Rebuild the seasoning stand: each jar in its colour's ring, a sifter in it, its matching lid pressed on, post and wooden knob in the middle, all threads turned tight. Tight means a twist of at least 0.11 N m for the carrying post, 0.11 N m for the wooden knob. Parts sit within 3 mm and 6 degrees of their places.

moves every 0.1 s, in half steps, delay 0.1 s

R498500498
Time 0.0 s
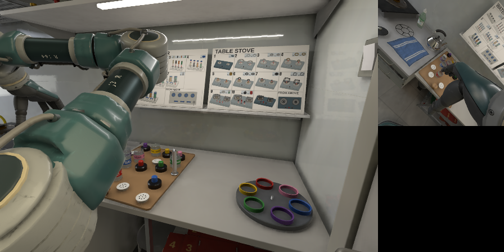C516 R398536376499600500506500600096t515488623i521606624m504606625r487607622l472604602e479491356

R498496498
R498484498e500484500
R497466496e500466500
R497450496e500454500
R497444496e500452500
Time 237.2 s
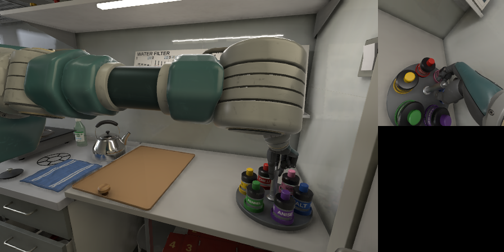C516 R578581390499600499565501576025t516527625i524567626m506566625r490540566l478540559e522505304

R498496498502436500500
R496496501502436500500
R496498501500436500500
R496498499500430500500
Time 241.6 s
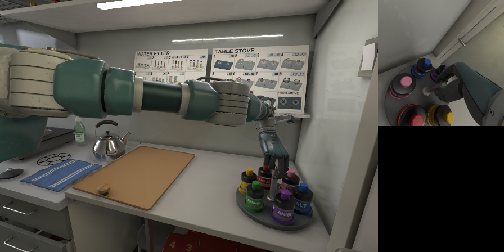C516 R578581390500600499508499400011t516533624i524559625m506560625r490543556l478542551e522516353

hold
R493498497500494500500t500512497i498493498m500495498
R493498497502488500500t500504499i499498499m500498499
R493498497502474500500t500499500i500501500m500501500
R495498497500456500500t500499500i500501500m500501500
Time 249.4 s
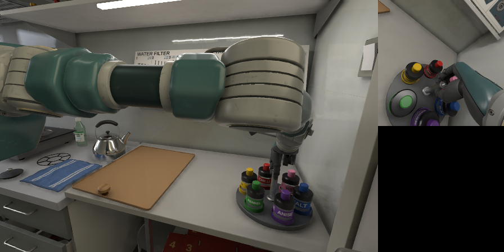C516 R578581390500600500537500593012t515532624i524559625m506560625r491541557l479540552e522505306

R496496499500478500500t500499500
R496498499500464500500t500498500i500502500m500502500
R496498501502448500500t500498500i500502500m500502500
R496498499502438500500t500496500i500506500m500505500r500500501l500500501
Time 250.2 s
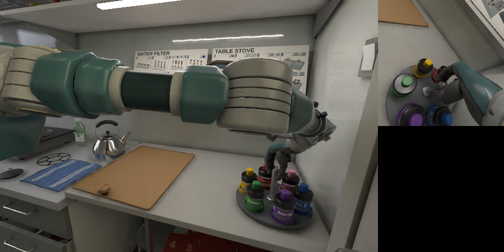C516 R578581390500600500482500598024t515527624i524566625m506566626r491540561l478540555e525509317

Rr500500502l500500502
Rr499501503l501499503
hold
R496498499500502500500t500505500i499494500m500495500l500499502
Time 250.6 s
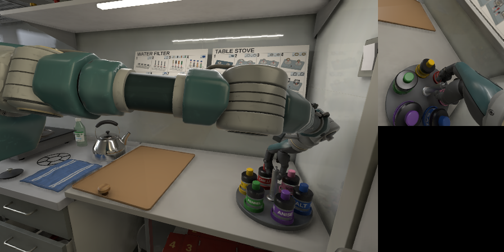C516 R578581390500600500474500597024t515527624i524567626m506567626r490539564l479540558e525510319

R496498499500506500500
R498498498500508500500t500505500i500494500m500494500
R498498498500510500500t500499500i500494500m500494500
R496498499500516500500i500494500m500494500
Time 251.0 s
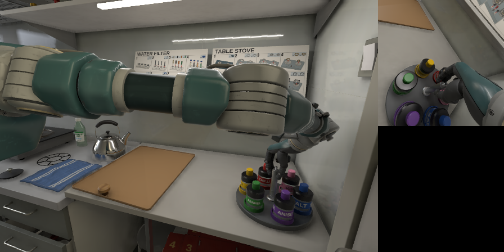C516 R578581390499600500477500597016t515530625i524561626m506562626r490540566l478539560e525510318

R496498499500528498500t501505499i500498499m500498499
R497498496500542498500t502514496i499497498m500497497r500500498l501500498
R497498496500554500500t503521494i499495497m500494496r500500497
R495498497500560500500t503518495i498494498l501501497
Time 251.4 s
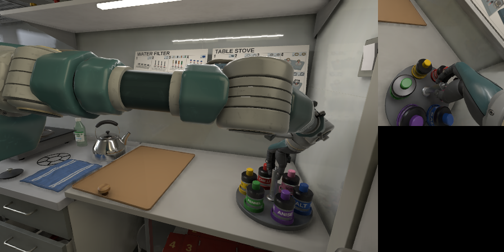C516 R578581390500600500500500600013t514531624i524558625m506560625r490540565l479539558e524507311

R496498499500562500500t502513496m500493497r500500497
R496496499500550500500r500500497l501500498
R496496499502528500500t502513496r500500497l500500498
Rt503512497r500500497l500500498
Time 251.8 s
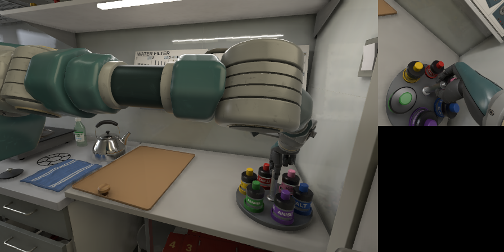C516 R578581390500600500536500593012t514532624i523559626m506560625r490540561l479540555e522505306

Rr500501497l500500498
Rt503513496l500501498
hold
Rr500501498l500501498
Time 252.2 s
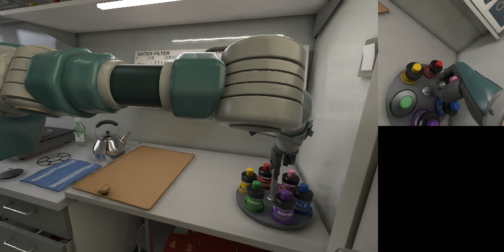C516 R578581390500600501538500593012t514532624i523559626m506560625r490541557l478541552e522504305

hold
R496494499
Rr500502499l500501499
hold
Rt503514495i499492497m499492496
Rt503513496i499493498m499492497
Rt502511497i499494498m500494497
R496494499500498500500t501504499i499498499m500498499
R496496499500492500500t500499500i500501500m500501500
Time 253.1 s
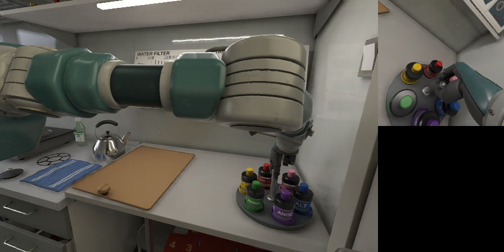C516 R578581390500600501538500593013t514532624i524559626m506560626r490543556l478542551e522504305

R496496499500478500500t500499500i500501500m500501500
R496496499500462500500t500498500i500502500m500502500
R496498499500448500500t500498500i499502500m500502500
R496498501500438500500t500496500i499506500m500505500r500499501l500499501
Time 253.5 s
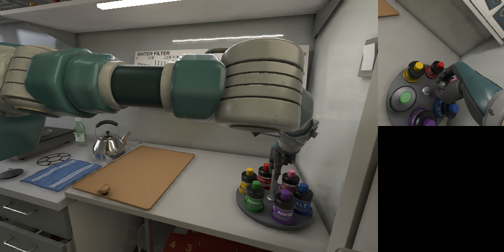C516 R578580389500600500524500597017t514531624i524561626m506563626r490543556l478542551e523505307

R498498500500434500500i500505500m500503500r500499502l501497503
R496498501500438500500t501498500r500498506l500499504
R496498499500458500500t501500500r500499504l501499503
Rl501499505
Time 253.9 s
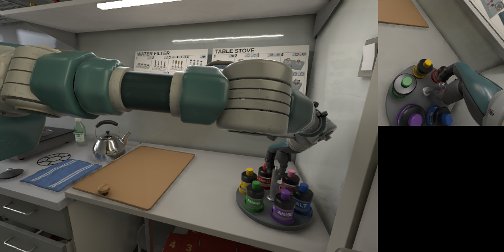C516 R578580390499600500478500597025t515527624i524567626m506566626r490541560l478540554e525510318

Rr500500502
Rl500500504
Rr500500502l500500502
Rr500500502
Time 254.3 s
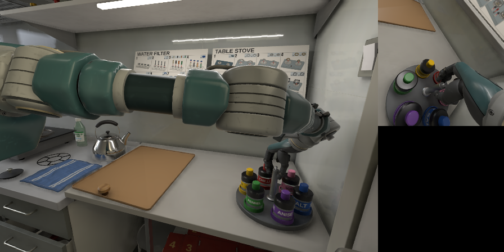C516 R578580390499600500474500597024t515527624i524567626m506566626r490541562l479539558e525511319

hold
R498500498r500500502
hold
hold
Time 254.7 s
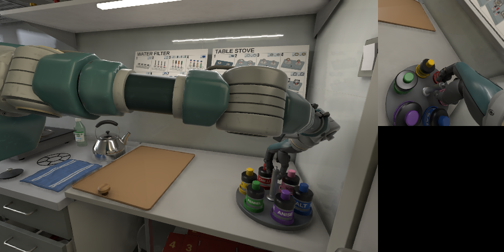C516 R578581390499600500474500597024t515527624i524567626m506566626r490541565l479539559e525511319

R496498499r500499501
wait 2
R498498498500504498500t500505500i500494499m500494499
R498498498500508498500
R496498499500510500500i500494500m500494500
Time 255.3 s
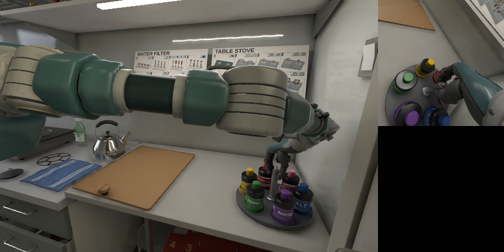C516 R578581390500600500477500597017t515530624i524562625m506562625r490540566l479539559e525510318

R496498499502512500500t500499500i500496500m500495500
R496498499502522500500i500496500m501500500
R496498499500534500500i500495500m500501500
R495498497500548500500t501506499i500499500m500497499
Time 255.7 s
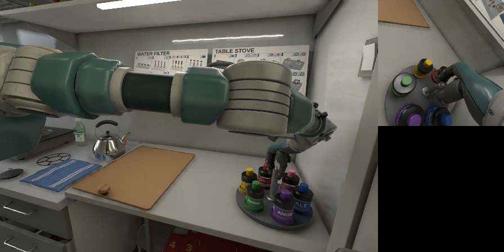C516 R578581390500600500491500600016t514528625i524558626m507561626r490540566l479539559e524509314

R497498496500556500500t502513497i499497499m499493498r500501498l500501498
R497498496500562500500i499497498r500500497l501500497
R498498498500558500500t501512497i499495498m500493497l501501497
R496496499500540500500t501512496m500492496r500500497l501501498
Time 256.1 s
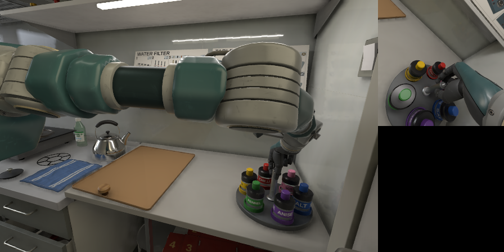C516 R578581390500600500526500597012t515532624i524558625m506560626r491540564l479539557e523506308

Rr500500497l500500498
Rl500500498
Rr499500497l500500498
R498496498
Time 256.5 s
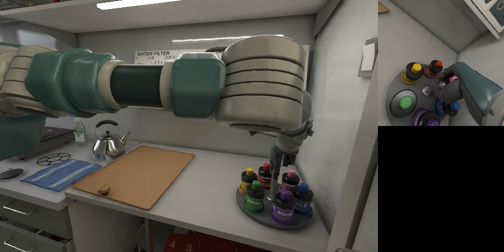C516 R578581390499600500538500593012t515532624i524558625m506560625r491540561l479540554e522504306

Rr500501497l500501498
hold
R496496499500498498500t501506499i499497499m500496499r500500499
R496496499500496498500t499500500i499500500m500500501r500499501l500499501
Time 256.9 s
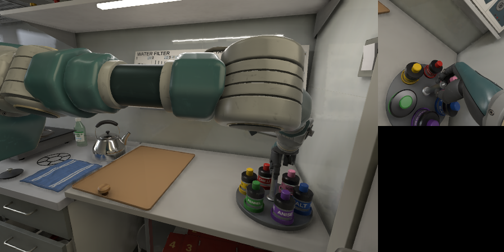C516 R578581390500600500537500593012t515532624i524558625m506560626r490541558l479541552e522504306

R496496499500486500500t500499500i500501500m500501500
R498498498500472500500t500499500i500502500m500501500
R498498498500456500500t500498500i500502500m500502499
R496498501500442500500t500497500i500502500m500503500
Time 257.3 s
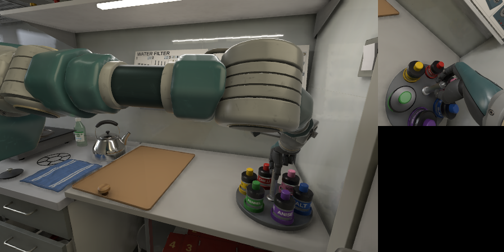C516 R578581390500600500525500597016t515530624i524561626m506562626r490540559l478540553e523505307

R496498501500434500500t500497500i500503500m500504500
R494498501500432500500t500499500
R496498499500448500500i500504500r500500503l500500503
R496498499500472500500m500501499
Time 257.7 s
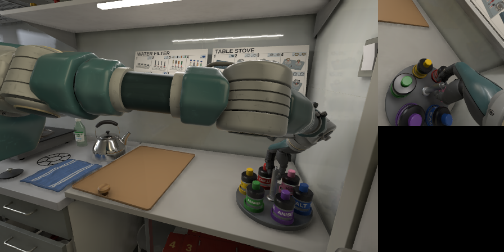C516 R578581390500600500478500598023t515528624i524565626m506566626r490540560l478540554e525511318

Rr500500503l500500503
Rr500500502l500500503
R495498497r500500502
Rt500503500i500496500m500498500r500501504l501499503
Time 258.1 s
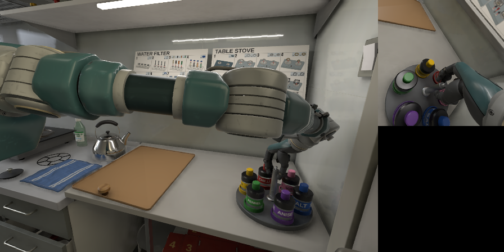C516 R578581390500600500474500597024t515528624i524567626m506566625r490540563l478540558e525511319

R496498499500504500500t500505500i500494500m500495500
R496498499500508500500i500494500
R495498497500510500500t500499500i500494500m500495500
R496498499500512500500i500494500m500495500
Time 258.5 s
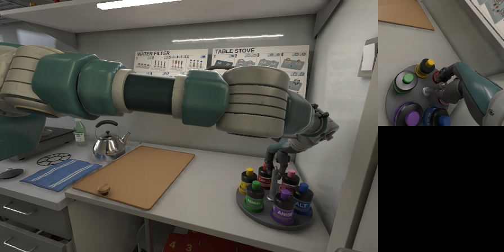C516 R578581390500600500478500598016t514530625i524560626m506561625r490540566l479539560e525510317

R496498499500522500500i500493500m499500500
R497498496500534500500i499493500m500501500
R499498496500548498500t501509498i499497498m500497499r500500499l500500499
R499498496500556498500t502514497i498495497m500493498r500500497l500500497
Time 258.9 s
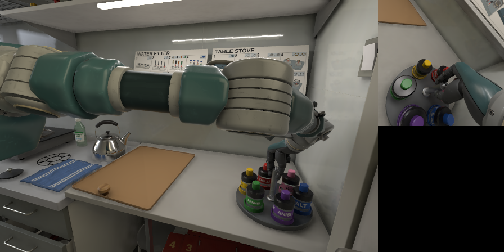C516 R578581390499600500495500600015t514528624i525555627m506561625r490540566l479539560e524509314

R499498496500562498500t502516496i498493496m500492497l501500497
R500498498500560500500t502513497r500500497
R498498498502540500500r500500497l501501497
hold
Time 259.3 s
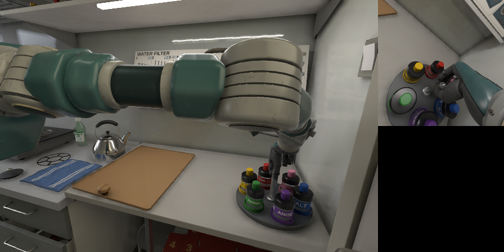C516 R578581390500600500535500594011t515532624i525556626m507560626r491540563l479539557e523505307

Rt501511497r499500497l500500498
Rt501513496m499491496r499500497l500500498
Rt501515495i497491496l500500498
R498498498500498500500t501507498i499496498m500495498r500500499l500500499
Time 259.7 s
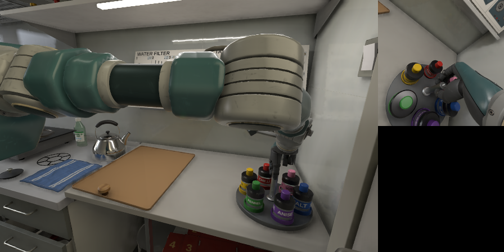C516 R578581390500600500538500593011t515532624i525556626m506560625r490540559l479540554e522504306

R498498498500496500500t500499500i501500500m501500500r500500502l500500501
R498496498500486500500t500499500i500501500m500501500
R498498498500470500500t500498500i500501500m500502500
R498498498500454500500t500498500i499502500m500502500
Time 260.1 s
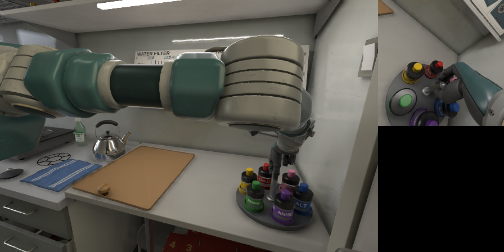C516 R578581390500600500528500596015t515530624i525558626m507562626r490540561l478540554e523505307

R496498499500442500500t500497500i499502500m500503500
R496496499500436500500t500496500i499509499m500505500r500500502l501500502
R496498501500434500500t500499500i499509499m500503500r500500503l500500502e511526563
R496498501500446500500i499505500r500501503
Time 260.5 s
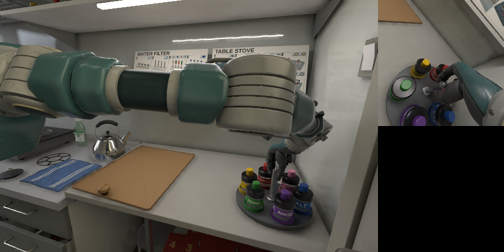C516 R578581389500600500487500599025t515527624i524566625m507567626r490540562l479539556e525509315

Rr500500502l500500502
R495498497500492500500i500499500r500500502
Ri500499500r500500502l500500502
R495498497
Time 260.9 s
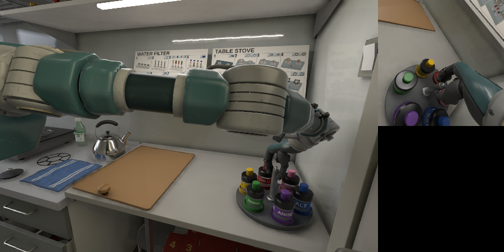C516 R578581390500600500474500597025t515527624i524567626m507567626r490540565l478539558e525510319

Rt500503500i500497500m499496500l501500502
R496498499500504500500t500505500i500494500m499494500
R498498498500508500500i500494500m500494500
R498498498500510498500t500499500i500494500m500494500
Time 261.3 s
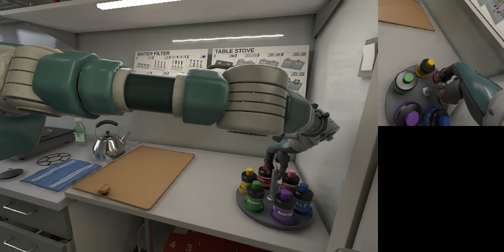C516 R578581390499600500476500597018t515530625i524563626m506562626r490540566l479539560e525510319

R496498499500512498500i500494500m500494500
R496498499500522500500i500494500m500499499
R497498496500534500500i500495500
R497498496500548500500t501509498i499497498m500495497r500500499l500500499
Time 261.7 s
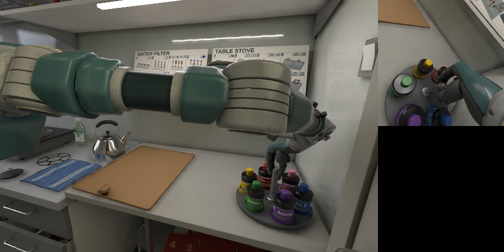C516 R578581390500600500488500599015t515528625i524557626m506559626r490540566l479539560e525509316

R497498496500556500500t501515496i498494497m500491497r500500497l500500497
R497498496500562500500t502519495i498491496m499489496
R497498496500560498500t502518494i498490496m499488495r500500497l501500497
R497498496500538498500r500500497
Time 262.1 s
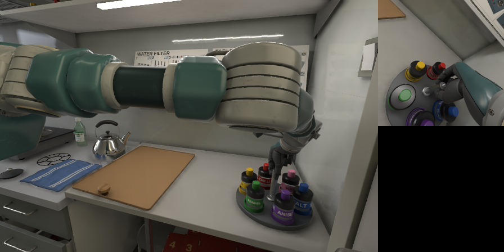C516 R578581390499600500526500597011t515531624i524556626m506559626r490540563l479539557e523506308

R498498498500516500500r500500497l501501498
Rt502516495r500500497l500500498
hold
Rr500501497l500500498
R497496496500498500500t501509498i499495499m500494498r500500499l500501499
